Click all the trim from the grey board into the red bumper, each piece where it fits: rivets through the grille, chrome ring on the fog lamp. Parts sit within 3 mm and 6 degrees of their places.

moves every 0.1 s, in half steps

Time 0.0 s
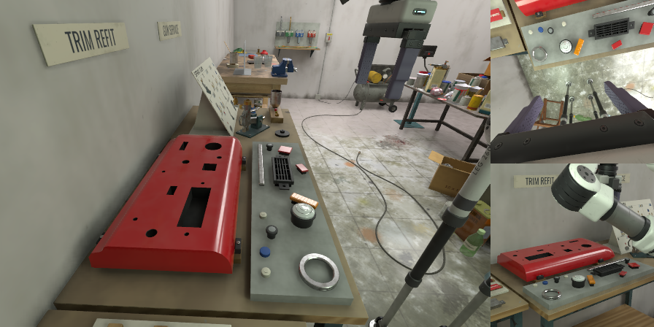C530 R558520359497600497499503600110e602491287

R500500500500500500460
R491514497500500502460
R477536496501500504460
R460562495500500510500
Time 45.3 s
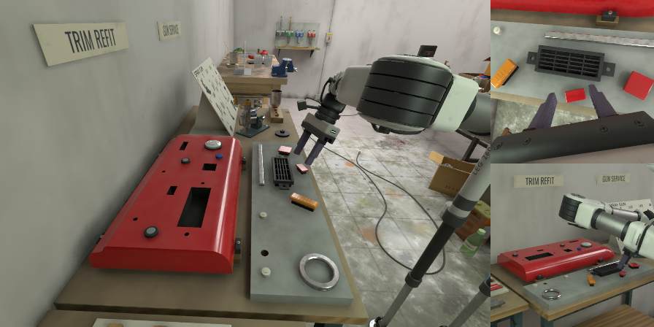C530 R543586411461591487467500595057e552516331

hold
R500500500
hold
hold
R500514502
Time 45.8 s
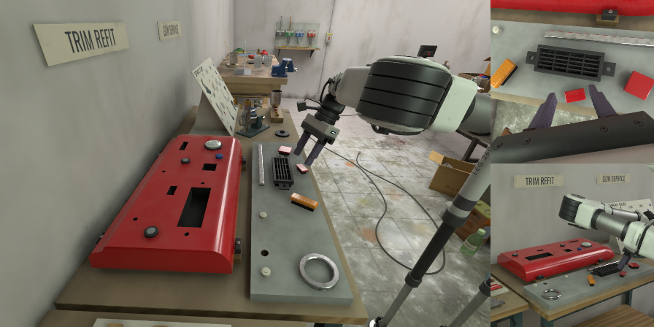C530 R543586411461591487467500595057e552516331

R502528502
R502534502
R500530500
R500518500
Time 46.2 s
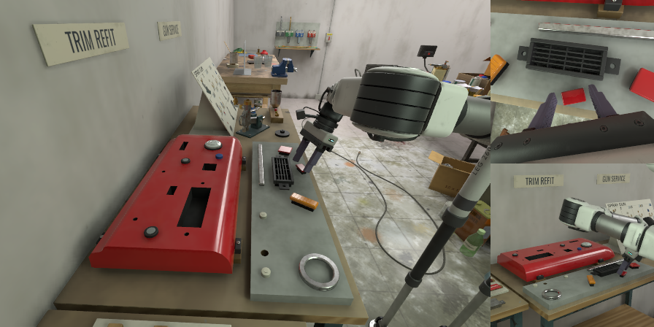C530 R544593411461591487467500595057e551519333

R500510500
hold
hold
R500500500502500500460
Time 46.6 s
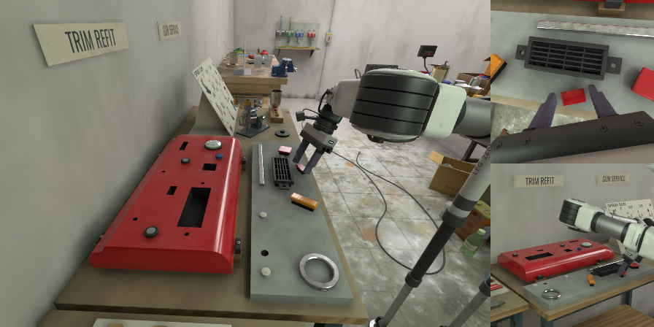C530 R544593411461591487467500595057e551520333

R500500500502500500460
R500500500500500500460
hold
R500500500500500500460
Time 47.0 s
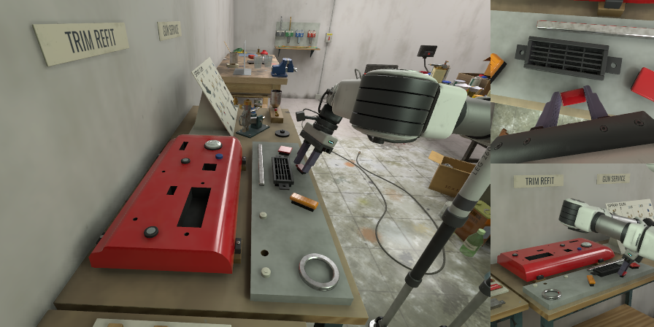C530 R544593411461591487467499595042e551520333

R500500500500500500490
R500500500500500500490
R500500500500500500490
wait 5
R498474498500502500500
R493444497
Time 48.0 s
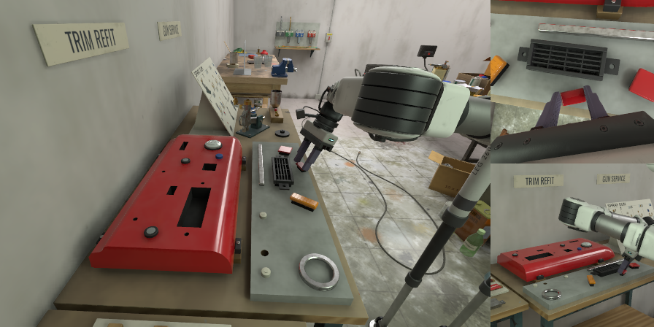C530 R543590411461591488468499595041e551519332

R475424486500504500500
R453420476500508500500
R430436462500510500500
R414458452500510500500
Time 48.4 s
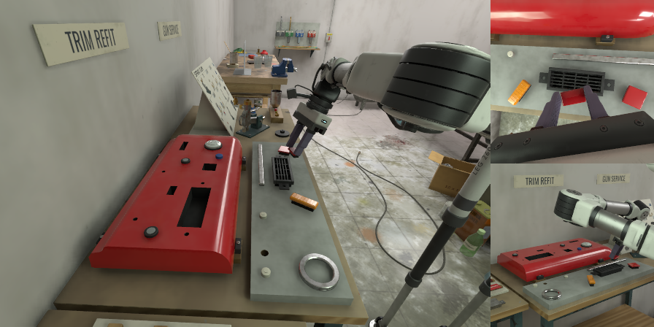C530 R532575405460591490474499596041e556511323

R403480448500510500500
R401494447500510500500
R403500444500512500500
R403500444500512502500
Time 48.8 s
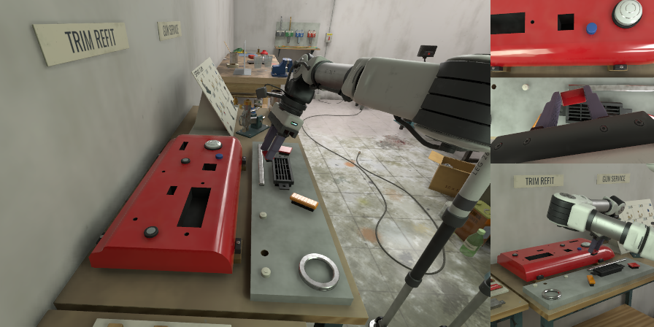C530 R512573393460592493482500598041e561513313

R401500447500512502500
R401500449500512502500
R401500447498512502500
R403500446498512502500
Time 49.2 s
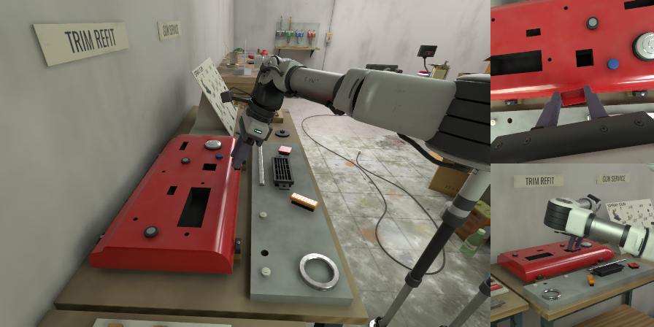C530 R491573381459591496490500600041e563517308

R403500446500512500500
R401500447500512500500
R401500447500510502500
R406500450500508502500
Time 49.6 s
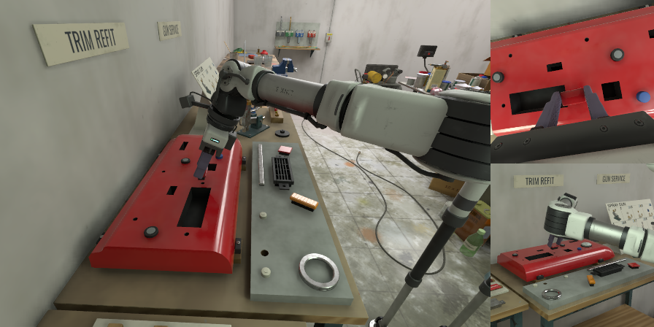C530 R470574369459591499498500600041e562521309

R421498457500506502500
R439502468498506502500
R460508481
R476514492500502500500
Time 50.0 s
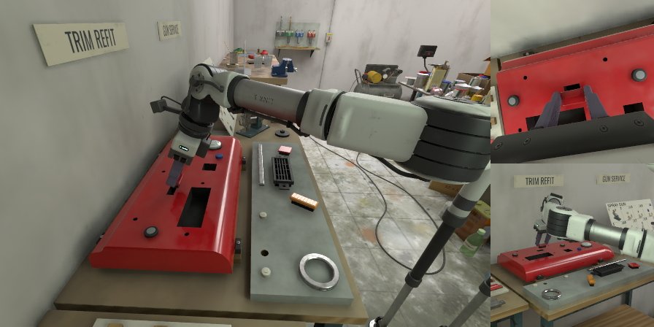C530 R459575363459591500501501600041e558524313

R489512496
R498508498
hold
hold
hold
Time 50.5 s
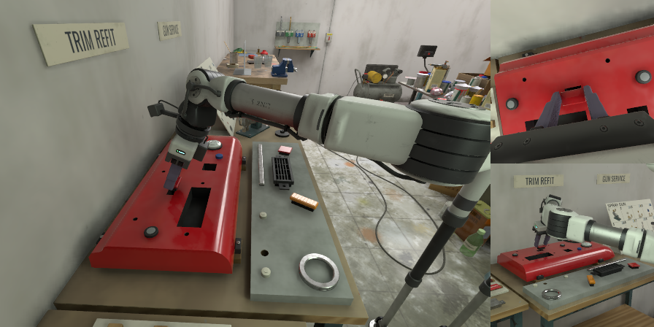C530 R458576363459591500502500600041e558525314

R492502501
R486506501
R488510502
R494510501500500502500
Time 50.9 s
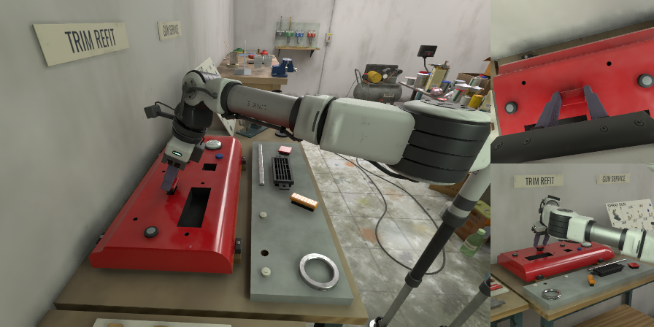C530 R456578363459591501502500600041e557526316

R498508500
R500510500
R500510500
R500510500
